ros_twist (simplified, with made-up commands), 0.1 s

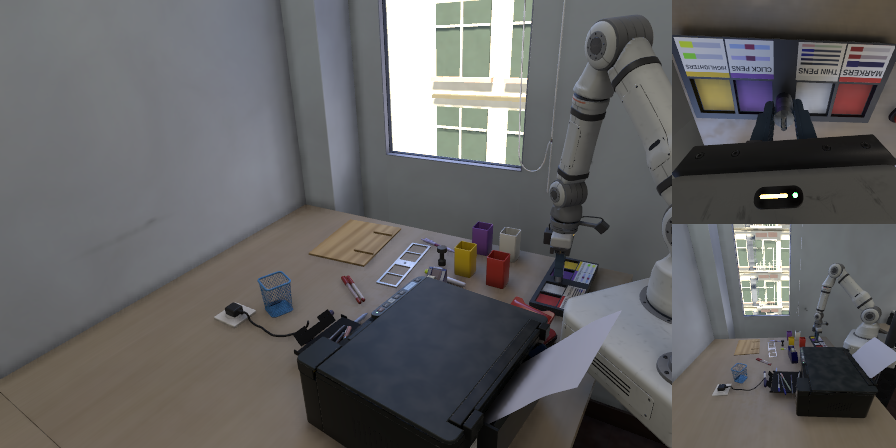R 445 -24 56, 0 0 -100, -72 69 0, 23. Base. Camera -523 786 785, 88 -19 -43, -26 -96 -9

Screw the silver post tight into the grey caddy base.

twist: {linear: {x: 0.000, y: -0.004, z: 0.000}, angular: {x: 0.00, y: 0.01, z: -0.99}}
gripper: {position: 0.000}
cmd_vel: {linear: {x: 0.000, y: 0.000}, angular: {z: 0.00}}
